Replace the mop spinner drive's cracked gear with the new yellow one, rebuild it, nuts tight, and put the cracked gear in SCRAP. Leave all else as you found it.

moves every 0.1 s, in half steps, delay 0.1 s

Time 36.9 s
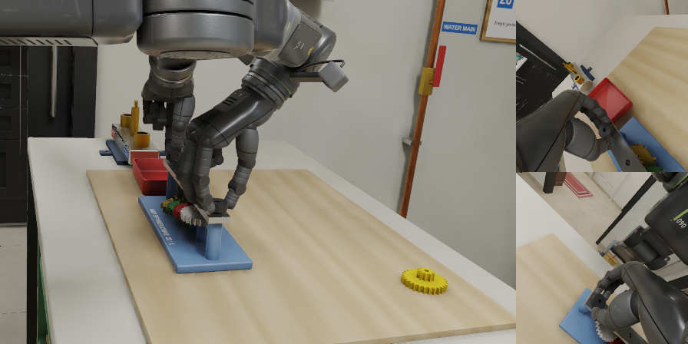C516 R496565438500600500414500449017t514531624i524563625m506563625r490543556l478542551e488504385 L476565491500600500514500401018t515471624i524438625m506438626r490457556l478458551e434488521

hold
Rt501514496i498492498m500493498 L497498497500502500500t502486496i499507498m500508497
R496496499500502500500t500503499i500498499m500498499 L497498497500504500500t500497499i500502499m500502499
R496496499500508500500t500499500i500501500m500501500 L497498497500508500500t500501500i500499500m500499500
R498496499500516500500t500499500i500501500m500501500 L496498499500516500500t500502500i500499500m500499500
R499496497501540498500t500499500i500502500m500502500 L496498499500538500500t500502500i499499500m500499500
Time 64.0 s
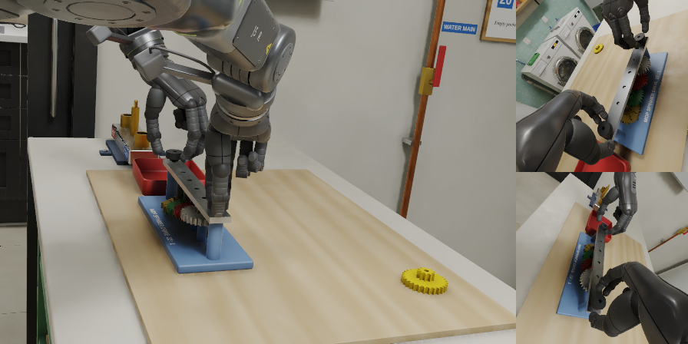C516 R496565438500600500498500600035t515522624i523572626m506572626r490541566l478539559e480495342 L475564491499600500408499539034t515478624i523428625m506429626r490460566l479460559e402483549

R498498499498554499500e487438517 L502498501499554497500e491548522
R496498500500554500500e494470510 L499498502498554499500e491576529
R495498502500558500500e503510497 L497498501500558500500e499590525
R498498499500564500500e511540494 L496498499500564500500
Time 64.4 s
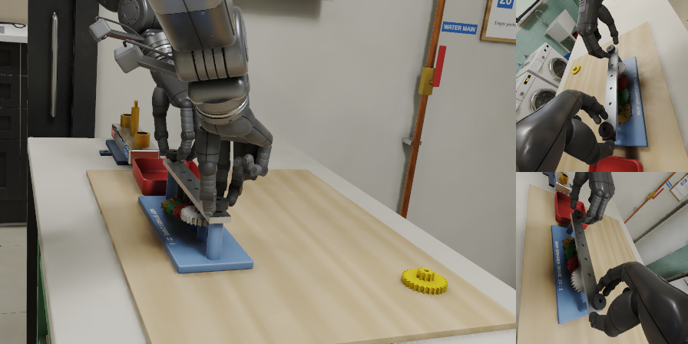C516 R495565438500600500536500593035t515522624i523572626m506572626r490541566l478539560e477483345 L476564491500600500429500571034t515478624i523428625m506429626r490460566l479461560e401490553

R501498498500574500500e519562501 L498498499500572500500
R501496498501588498500e525550524 L500498500500586500500
R500496500501600498500 L500498500500600500500
R499496504501608498500 L499498497501610498500
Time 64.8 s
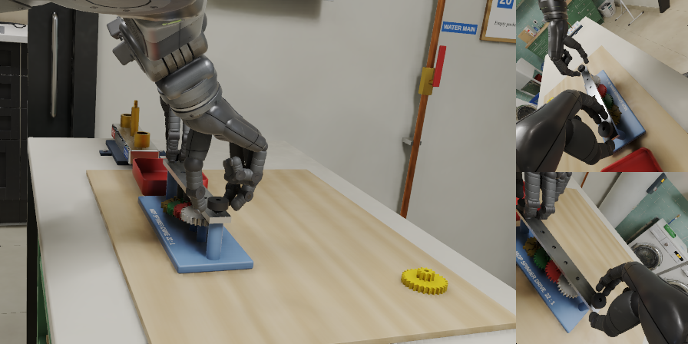C516 R495564438500600500580500559035t515522624i523572626m506572626r490541566l478539560e481493346 L476564491499600500477499597034t515478624i523428625m506429626r490460566l479461560e405503553

R499500504500614500500e528494611 L498500499500612500500
R497498501500616500500e519484619 L498498499500616500500
R498498499498614499500e511488611 L498498499500614500500e579496427
R498498499497614501500e506502607 L499498497503614499500
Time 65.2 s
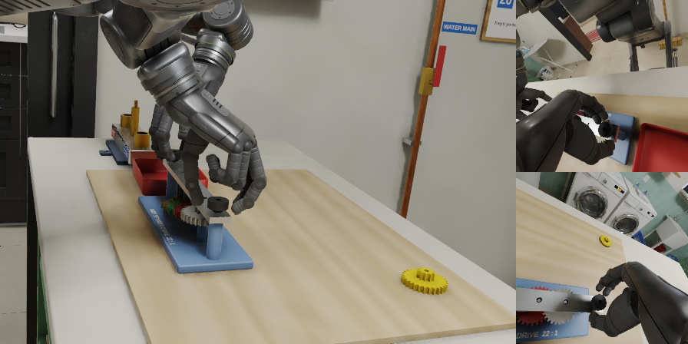C516 R496565438500600501599500484035t515522624i523572626m506572626r490541566l478539560e486493365 L476565491500600499554501584034t515478624i523428625m506429626r490460566l479461560e421509542

R496496500497606501500e497486591 L499494497503606499500
R496500499497594501500e488472581 L498500499502594501500
R498496499498570499500e487474555 L497498501502570501500e529482458
R497496501500536500500 L497496501503536499500
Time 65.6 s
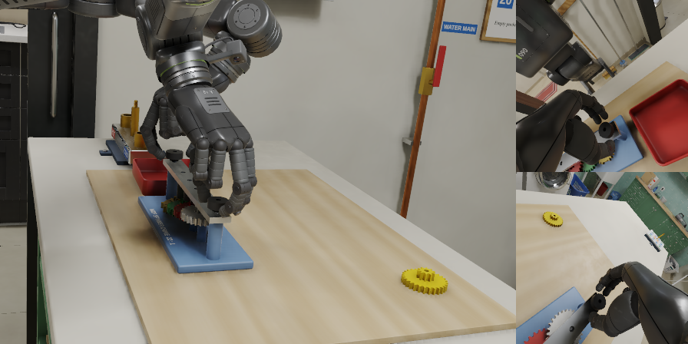C516 R496565438500600500564500423035t515522624i523572626m506572626r490541566l478539560e486490384 L476564491500600499596501528034t515478624i523428625m506429626r490460566l479461560e433507529

R498498499500510500500 L498496499503510499500
L498498499
hold
Rt500502500i500497500m500497500 Lt500498500i500502500m500503500
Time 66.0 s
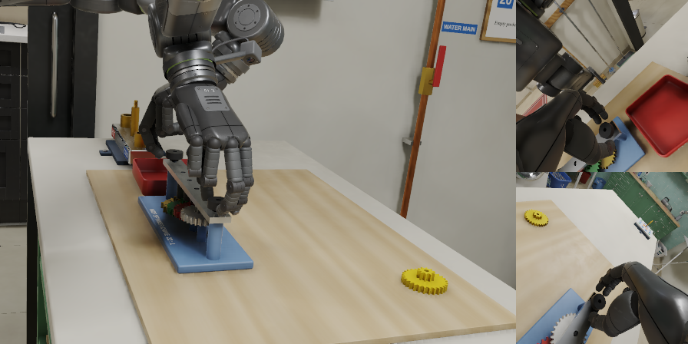C516 R496564438500600500556500417035t515522624i523572626m506572626r490541566l478539560e485488387 L476564491500600500598500519034t515478624i523428625m506429626r490460566l479461560e435505526

Rt500504500i500495500m500494500 L498500499t500496500i500504500m500506500
R498498499500498500500i500495500 L498500499500498500500t500496500i500504500
R498498499500496500500t500504501i500494500m500494500 L498498499500496500500t500496500i500504500m500506499
R498498499500496500500t500503501i500494500m500494500 Lt500497500i500504500m500506499
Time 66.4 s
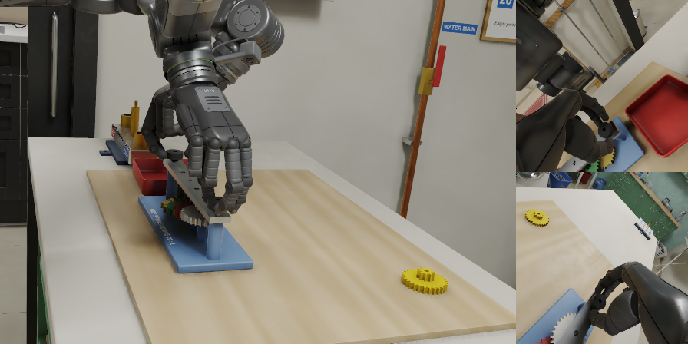C516 R496564439500600500557500418026t515525624i523567626m506566626r490541566l478539560e485489387 L476564491500600500598500519026t515474624i523432625m506434626r490460566l479461560e435505526

R498498499500496500500t500504500i500494500m500499500 L498498499500496500500t500497500i500504500m500501500
R498498499500494500500t500506499i500499499m500500499 L500498500500494500500t500496500i500504500
R497498501500468500500t500504499i500500499 L500498500501468498500t500501500i500505500
R498498499500438500500t500508498i499494498m500493498l501500499 L498498499501438498500t500498500i500501500m500504499e477502532
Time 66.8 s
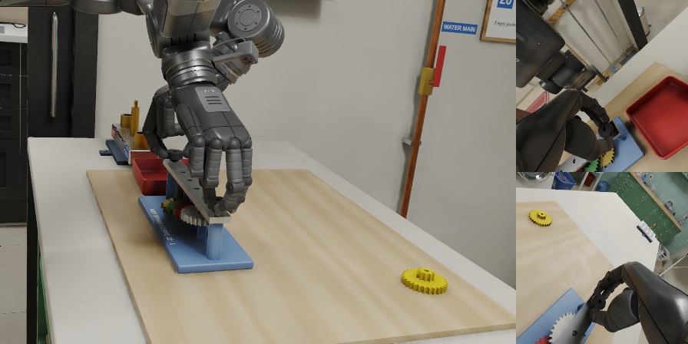C516 R496565438500600500561500421021t515529625i524564626m506565626r490541566l478539560e485488387 L476564491500600500597500524021t515471624i524436626m506434626r490460566l479461560e435505527

R496498499502412501500t501515496i499489498m500489497r500500497l501500497 L497498501500412500500t501490497i499505498m500508497r500499498l500499498
R497498497502398501500t501521493i498487496m500487495e497482424 L498498499500398500500t502482495i498508497m499511496r500500497l501500497e449502562
R497498497500390500500 L498498499501390498500t502480493i498510496m499512495r500500497l501500497
R497496497500386500500i498489496r500500497l500500498e489494395 L498498499499384497500m499512495r500500497l501500497e420492574
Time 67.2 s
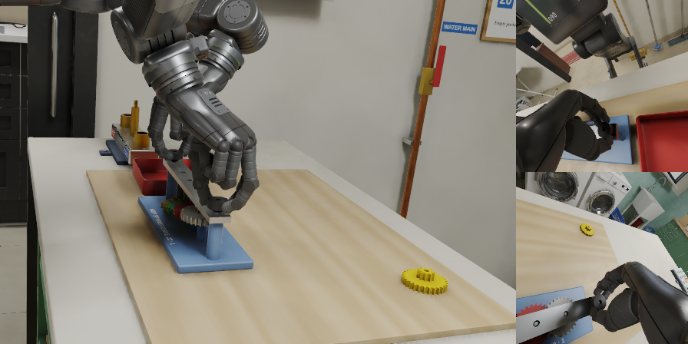C516 R496565438499600500596500473017t517530624i524561625m506563625r490541563l479539557e485485376 L476564491499600501564500577018t515470624i524437625m506435625r490460564l479461558e428506536

R497496497502384501500t500521493m499489496l500500498 L500498500499384497500r500500497
R497498497502386501500r500500497l501501498e478510389 L500496500498386499500t501482494i499510497r500500497l500500498e420476557
R497498497503394499500r499500497l501501498 L500498500501394498500r500500497l500500498
R497498497503404499500e475500431 L500498500501402498500
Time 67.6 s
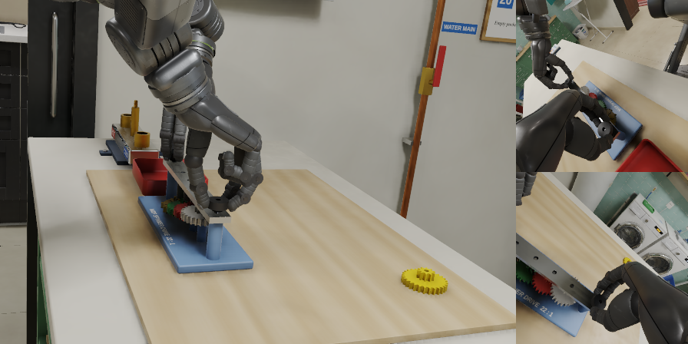C516 R495564438500600499586501551017t517530624i524562625m506563626r491540560l479540555e482486355 L475564491499600501487499599017t516469624i524437625m505436625r491460561l479461555e411503549

R500498496502416501500r500501497l500500498 L498496499499416497500r500499497l500499498
R500498496499428502500 L498496499499430497500e471450504
R501498496500438500500t499520493m500488495r500501498l500500498 L500498500500438500500e487430489
R501498498502444501500e500520483 L500498500500442500500t500484495i498509497m500510496r499499499l500499498
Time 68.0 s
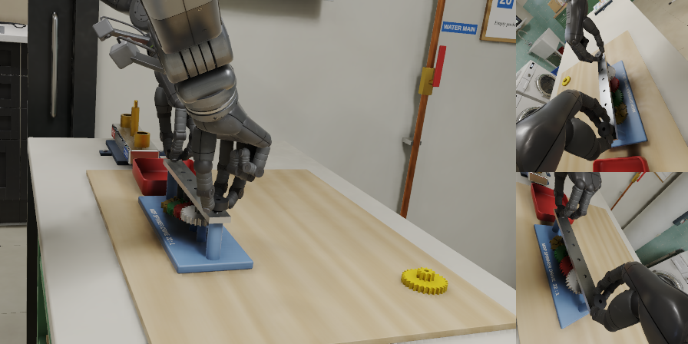C516 R495564438500600499544501590017t516531624i524562625m506563626r490541557l479540552e478485345 L475564491500600500436500577017t516469624i525437625m505436625r491459558l479460553e401494553

R501498498502448501500e508554479 L498498499500446500500t500482494i497510497m500511496
R501498498499448502500r499501499l500501499e512570481 L498498499502446501500r499499499e501462485
R501496498500444500500e512574490 L498498499502444501500r500499499l500499500e501508503
R501498498500438500500 L499498502500438500500t501488497i499507498m501509497l500499500e505532510
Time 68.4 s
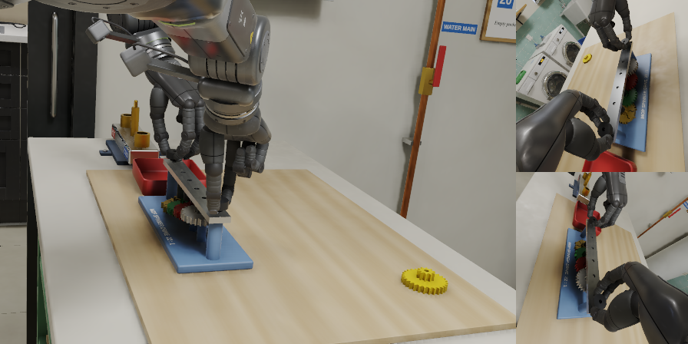C516 R495564438500600499507501600017t516530624i524562625m506563626r490542556l478541551e479493342 L475564490500600501412499547017t515469624i524437625m505436625r490459557l478459551e402481549

R501498498499430502500 L499498502500428500500r500498499e517542506
R503498499499416502500 L499498502501412498500t501486496i499508498
R503498499499402502500 L500498500501400498500t501483495i498509498m499511496
R503498499500392500500 L500498500500392500500t501481494i497511497
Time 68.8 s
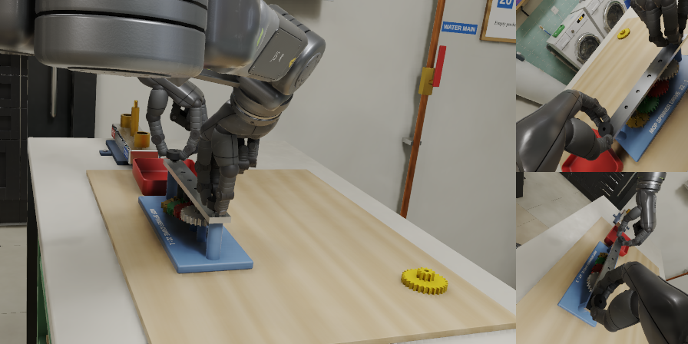C516 R496564438500600500454501589017t516530624i524562625m506563626r490542556l478541551e482503345 L475564490500600500400500493018t515469624i525437625m507436626r490457556l478458551e405488550

R500498500500388500500e528516596 L500498500500388500500m499511495
R500498500499386502500 L497498501502384501500
R499498502497384501500e515494611 L497498501502384501500e580492419
R499498502497386501500 L497498501502386501500
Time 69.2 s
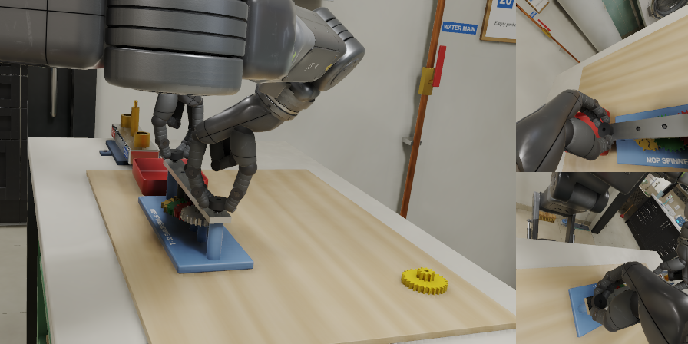C516 R496565438500600501404500529017t516530624i524562625m506563626r490542556l478541551e488508363 L476564490500600500436500423017t515470624i524438625m505437625r490457556l478458551e421489538

R497496501498392499500e503488593 L497498501503392499500e555504435
R497496503498404499500e497484576 L496498500500406500500e537492441
R497496503498424499500e494470560 L496498500500426500500
R496496500498460499500 L496498500500460500500
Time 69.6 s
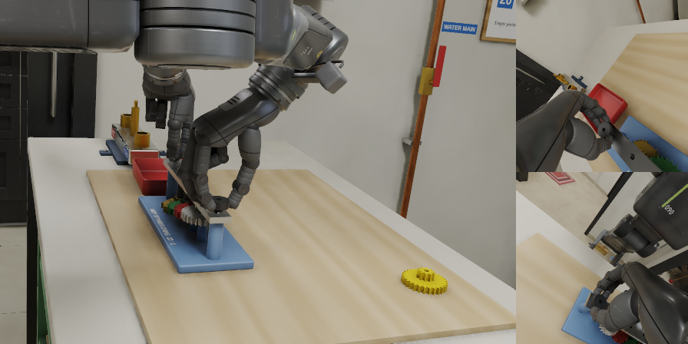C516 R496564438500600501409500458017t516530624i524561625m506563626r490542556l478541551e489506381 L476564490500600500502500400017t515470624i524438625m505437625r490457556l478458551e433488524

R496496500498486499500
L496498499500500500500
hold
Rt500518494i498492497m500490496r500501500 Lt501483494i499508497m500509496
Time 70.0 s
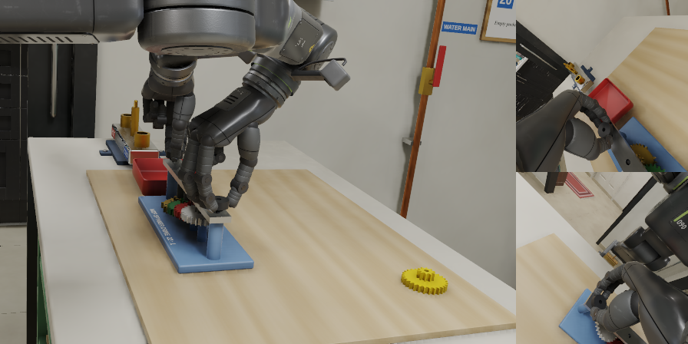C516 R496564438500600500415500448017t516530624i524561625m506563626r490542556l478541551e488503385 L476564490500600500514500401017t515470624i524438625m505437625r490457556l478458551e434488521

R497498501500502500500t500508498i499496499m500496498 Lt500493498i499503499m500504499
R497498503500504500500t500499500i500501500m500501500r500499500 L496498500500504500500t500501500i500499500m500499500
R497498503500506500500t500499500r500499500 L496498500500508500500m500499500
R497498501500512500500t500499500i500502500m500502500 L496498500500514500500t500502500i500499500m500498500
R497498501500534500500t500498500i500502500m500502500 L496498500500536500500t500502500i499498500m500498500
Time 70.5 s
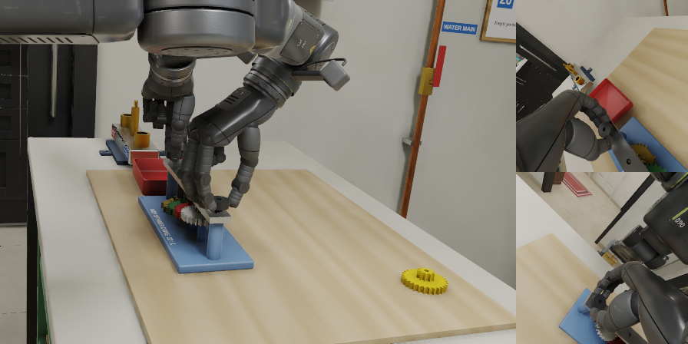C516 R496564438500600500413500450021t516528625i524563625m506565626r490542556l478541551e488503385 L476564490500600501512501401021t515471624i524436626m505435626r490457556l478458551e434488522

R498498499500560500500t500496500i500505500m500505500l500500501e503502465 L496498500500560500500t500505500i499495500m500496500
R498498499501584498500t499493500i500509500m500507500r500498503l500499503 L497498501498584499500t500506500i499492500m500494500r500501502l500500503
R499496497501598498500t499495500m500505500r500499506e500498423 L497498501498598499500i500494500m501495500r500502506l501502505e453480551
R497498497500606500500i500504500r500499505l501498506 L497498501500606500500r500502504l501503506
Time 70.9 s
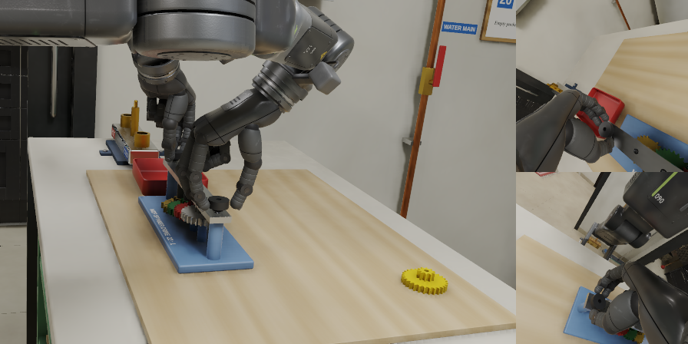C516 R496564438500600500401500486030t516524625i524568625m506570626r490541557l478541552e488504378 L476564490500600500473500404030t515476624i523431626m505431626r490457556l478458551e430486527

R499496497500610500500l500500504e488492401 L498496499500610500500r500502506l500501503e431492568
R498498499500614500500r500500502l500500503 L497498501500612500500r500501505l500500502
R498496499502612501500r500500502l500500502e475480403 L496498500500612500500l500500502e417508571
R496496499503608499500r500500502 L497498501498608499500
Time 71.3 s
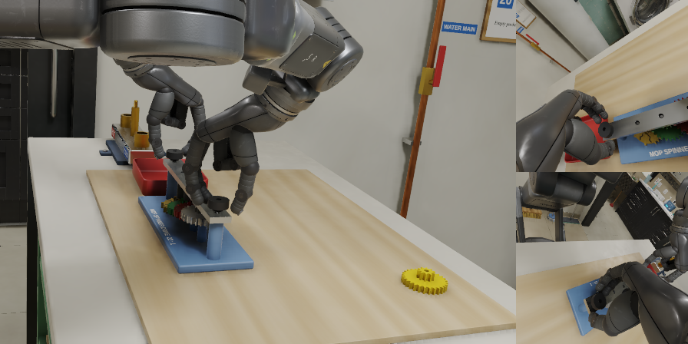C516 R496565438500600499420501560036t515521625i524573625m507572626r490540562l478540557e486503359 L475564490499600501413500450035t515478624i523428626m506428626r490460563l478460557e416484540

R496498499503600499500r500500502e470460433 L497498501498602499500r500500501e432504545
R496498500502588501500r500500502l501500501 L499498502498588499500i500501500r500500501l501500501
R498496499502574501500r500500502 L501496503498574499500
R498498499500564500500e482438497 L501498503498564499500
